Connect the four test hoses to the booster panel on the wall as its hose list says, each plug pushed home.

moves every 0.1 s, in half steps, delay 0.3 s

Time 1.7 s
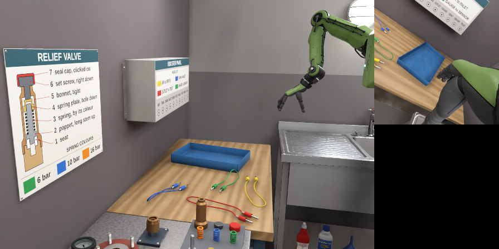C512 R638570679500600500405500532096t515488623i521606624m504606625r487607622e677457703

hold
Rm500498500
Ri498500500m500481499r500489501
Ri496500500m500456485r500458494
Ri495500500m502446462r502437467
Rm502461457r503451448
Ri498500500m502484470r502480459
Rr501497481
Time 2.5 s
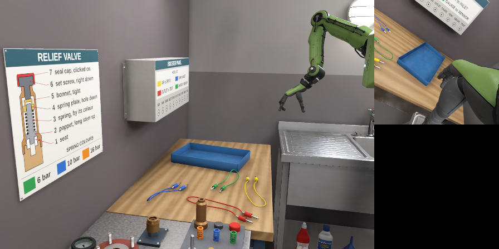C512 R638570679500600500405500532085t515488623i518605624m504570616r487575619e677457703

Rm500499494r500499493
Rm500500496r500500495
Rr500501496 B501500503
B503500511
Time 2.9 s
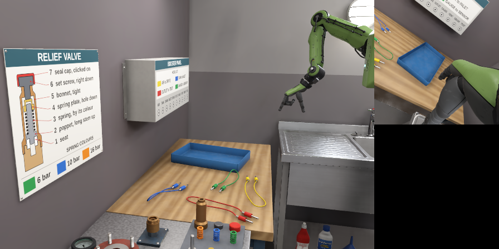C512 R638570679500600500405500532072t515488623i515605624m506544578r490540571e677457703

B505500522
R496500499 B508500534
B510500544
B513501554
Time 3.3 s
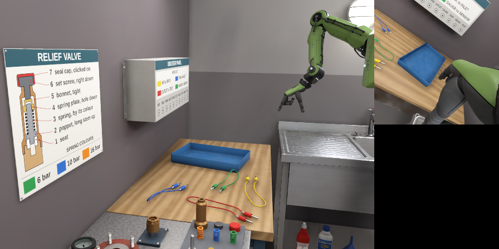C512 R636570678500600500405500530072t515488623i515606624m506544575r490540566e675457702

B515501562
B517501569
R497500497 B518501574
B519501580
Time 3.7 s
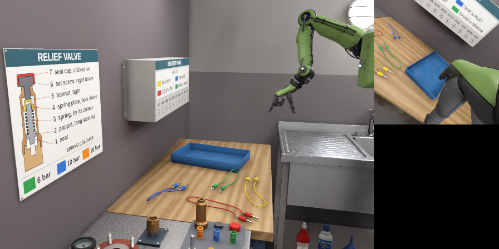C512 R620570667500600500401500517072t515488623i515606624m506544575r490540566e658457698

B520502582
B520502584
B520502583
B519502581
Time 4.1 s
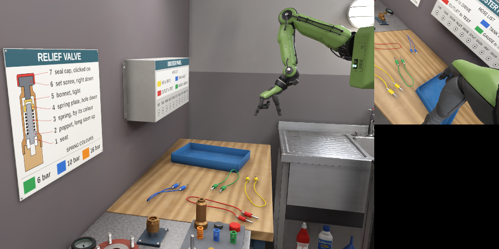C512 R597570646500600500400500496072t515488623i515606624m506544575r490540566e628457684

B519502577
B517501571
B516501565
B514501558
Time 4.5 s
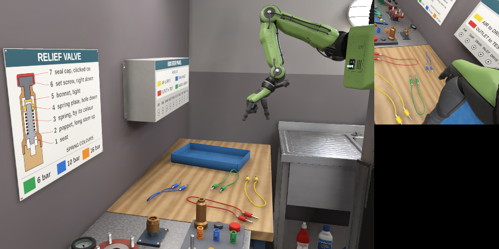C512 R578570618500600500404500472072t515488623i515606624m506544575r490540566e599457662

B512501550
B510501540
R503498503 B507501529
B504501518
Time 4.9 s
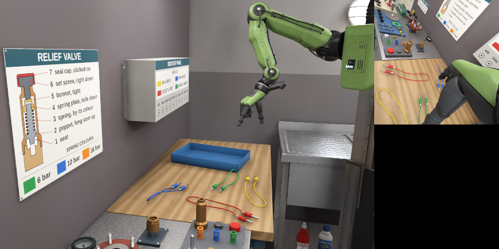C512 R568570594500600500411500455072t515488623i515606624m506544575r490540566e580457640

R503500505 B501500506
B500500494
B500500484
R500498500 B500500483
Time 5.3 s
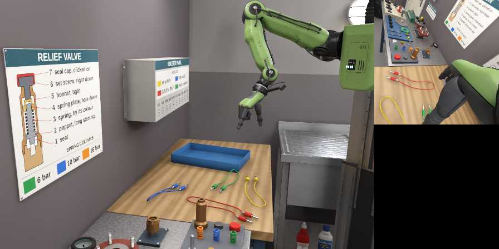C512 R565570584500600500414500448072t515488623i515606624m506544575r490540566e573457629

hold
hold
hold
hold
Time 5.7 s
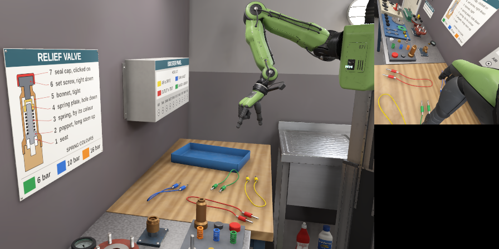C512 R566570589500600500412500452072t515488623i515606624m506544575r490540566e574457633

hold
hold
R494506522494508500500t500502501i500498501
R489512543487516499500t500510502i500490502
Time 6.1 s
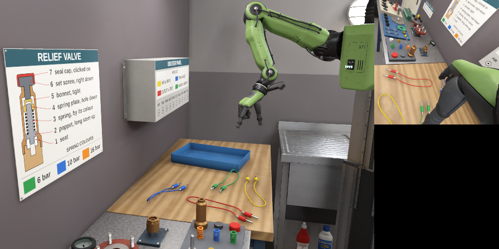C512 R566570588500600500413500452072t515488623i515606624m506544575r490540566e574457634

R485520562482522500500t500512501i500488501
R487526569480522501500t500513501i500490500
R487532566479524503500t500508500i500494499
R487538558478526504500i500491499
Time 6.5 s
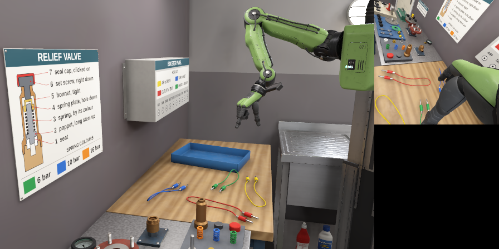C512 R564571593500600494409498458063t515493624i515597626m506544575r490540566e577462645

R488544550479528506500t500503498i500489500
R487550545479528506500t500509500i500489500
R484558539481530507500t500511500i500488500
R481566534481532507500t500511500i500488500
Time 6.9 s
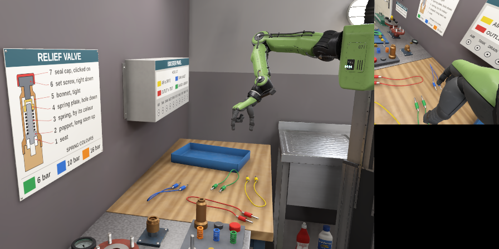C512 R561579606496598479404490476046t515504625i515585625m506544575r490540566e596486677

R477578523481534507500t500509500i500495500
R471586512483534504500t500509500i500495500
R463596499483534501500t500506500i500499500
R454600492484534497500t501511497i501484496m500500499r500500499
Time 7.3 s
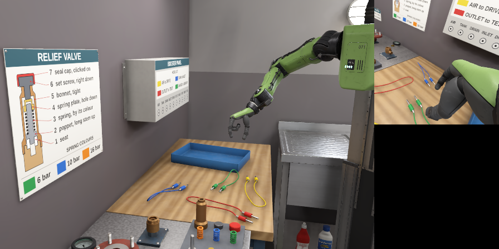C512 R557591614486594468401484499026t515516625i515571626m506544574r490540566e623517688

R448602483485532492500t500502500i500498500m500499500r500500501
R446600479488530489500t501510498i501491498m500500499r500500499
R448594478489528488500t502525491i503479491m500500497r500500497
R449586479489526488500t499499501i499505501m500501500r500500501
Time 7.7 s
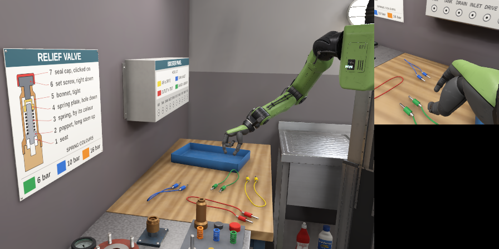C512 R549611614477590462404486524011t516527623i516561624m506544574r490540566e640549672

R455574484491522489500m500500502r500500502
R465558488492516491500m500500502r500500502
R478534494495510493500t500495501
hold
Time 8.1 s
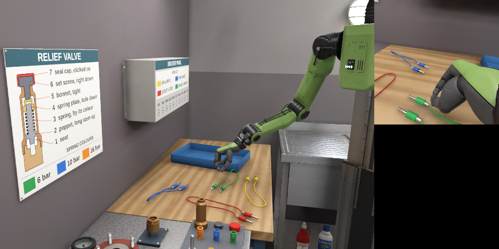C512 R539630609478588459410497542001t516535622i516558623m506544573r490540565e637565650

hold
hold
hold
hold
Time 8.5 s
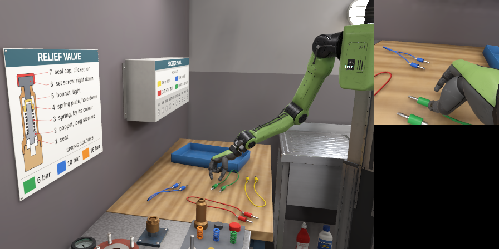C512 R535636607478588457412502548013t515527624i515567625m506544574r490540566e632568641

hold
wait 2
R504516496501502496500
R505530491501504490500
R502536489
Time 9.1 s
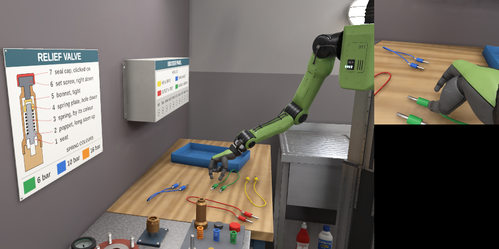C512 R535636608478588458412501548013t515527624i515567625m506544574r490540566e632568642

R499530492
R500518497499500499500
hold
R503504500
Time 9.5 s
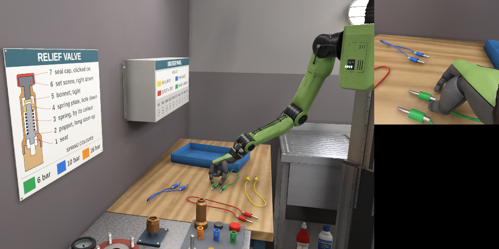C512 R536642606481589458413505549013t515527624i515567625m506544574r490540566e631569638

hold
hold
Rt500506500i500496500
hold
Rt500506500i500495500
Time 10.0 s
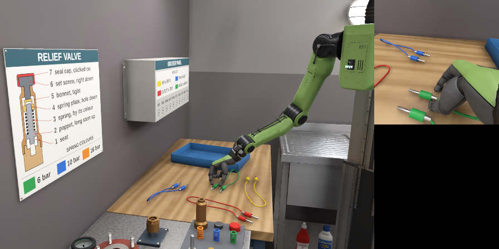C512 R535642606481589458413505549013t515527624i516566625m506544574r490540566e630569637

Rt500505500i500495500
Rt500505500i500495500
Rt500505500i500494500
Rt500505500i501494500
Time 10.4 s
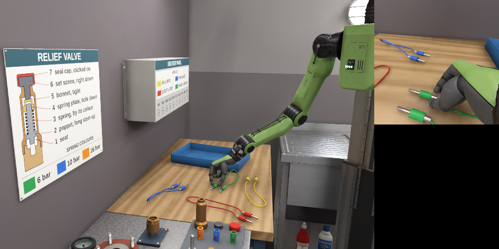C512 R535642606481589458413505550005t515533625i516563626m506544574r490540566e630569637

Rt500501500i501493500
Rt500504498i501495498
Rt500510496i501490496m500500498r500500498
R503504500t501516494i502487494m500500497r500500497
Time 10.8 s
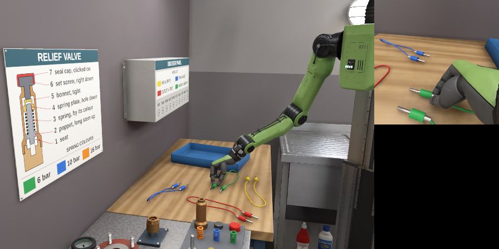C512 R535642606481589458413505550000t515537625i516558627m506544574r490540566e630569637

Ri502486494m500500497r500500497
Rt502515495m500500497r500500497
Rm500500497r500500497
Rm500500497r500500497
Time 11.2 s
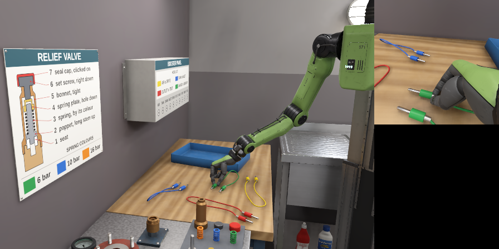C512 R535643606481589458413505550000t515538624i516556626m506544572r490540564e630569637

Rm500500497r500500497
hold
Rm500500497r500501497
hold
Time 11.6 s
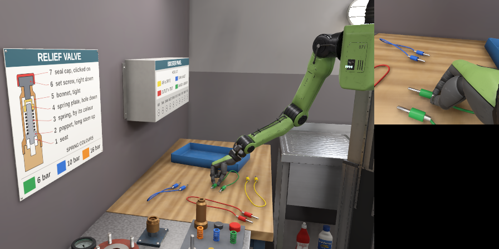C512 R535643606481589458413505550000t515538624i516556625m506544568r490540560e630569637

Rm500500497
Rm500500497r500501499
hold
hold
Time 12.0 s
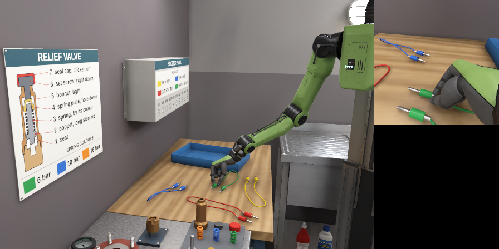C512 R535643606481589458413505550000t515538624i516556625m506544565r490541557e630569637

R503474500500500500500
R503444500501500501500
R498412506503502503500t503513496i502488496m500501500r500501499
R497400513504506504500t502508498i501493498
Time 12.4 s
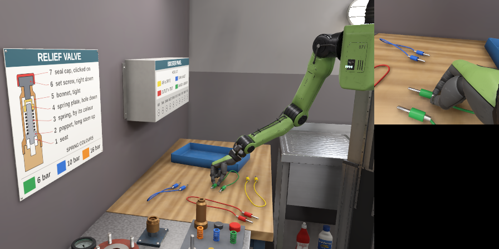C512 R536643606481589458413505550000t515538624i516556625m506544563r490542556e630569637

R493392520507508504500r500501500
R489394525507510504500i501491497r500500501
R486396528509512505500t502510496i502489496
R483398531509514505500t502512496i502488496
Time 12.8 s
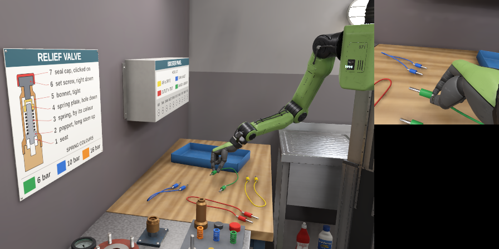C512 R535624608478589461415502552000t516539624i516557626m506545563r490543555e632566645

R484396534510514506500t501513495i502487495r500500499
R484398536512516508500t502514495i503485495
R485400538512518508500
R484398539513518509500
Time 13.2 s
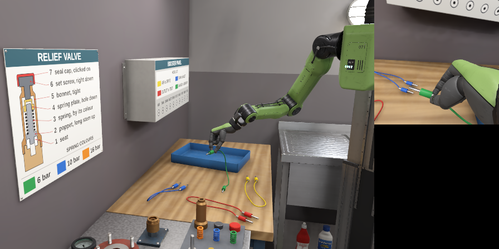C512 R532603615472591469420496560000t516539624i516557626m506545563r490543556e629560655

R484398539513518509500i501486494
R486400541515520510500
R487402545515520510500
R489402546515520510500
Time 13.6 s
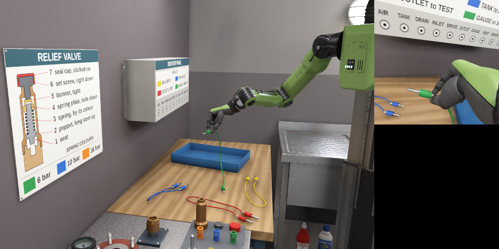C512 R529582623463591481428485568000t516539624i518556626m506545563r490543555e621552663

R490402547515522510500
R490402550515522513500
R492404552515522513500
R492406554516522512500
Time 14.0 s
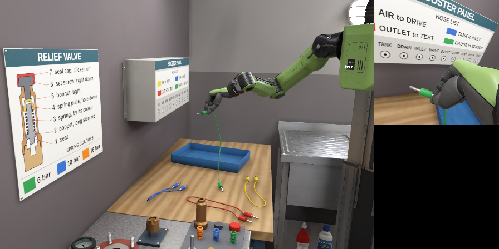C512 R526562633455589496440473576000t516539624i516556625m506545563r490543555e613542669

R492408557516524512500
R492410560516524512500
R493416566516526512500
R493426574516528512500
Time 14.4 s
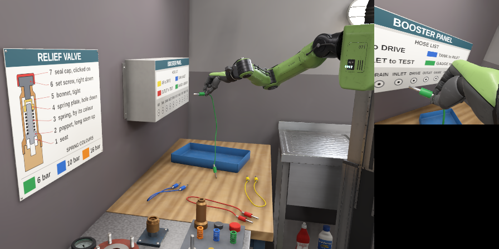C512 R524542644448584513456460580000t516539624i516556625m506545563r490543555e607530673

R493446587515530510500
R494470594513532509500
R500510594509534508500
R510544589506532505500
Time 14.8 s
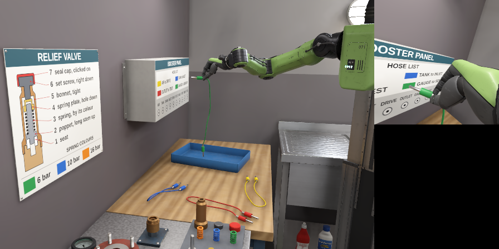C512 R522525659445577532475448582000t516539624i516556625m506545563r490543555e603518677

R516566581503530503500t501512496i502488496
R520574574501526501500t501514495i502487495
R523582568499524501500i502486495
R522584565494522500500
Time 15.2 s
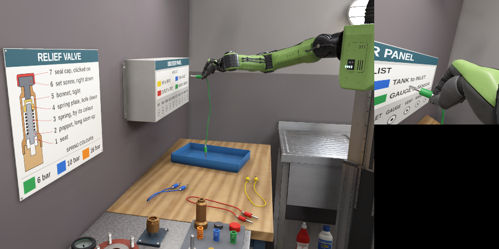C512 R522529678452573549497443582000t516539624i516556625m506545563r490543555e604511680

R517586566492520501500
R508584566487520502500
R494574561485516502500
R479560554482512503500
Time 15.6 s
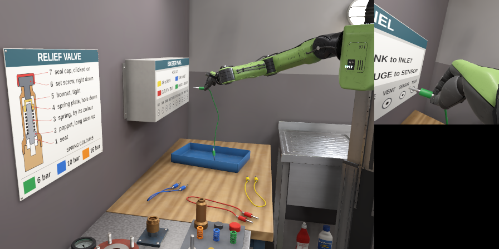C512 R527546693460573555511444582000t516539624i516556626m506545563r490543555e607514681

R465534536482506503500
R460512518483502504500
R471498506
R489496501496500502500
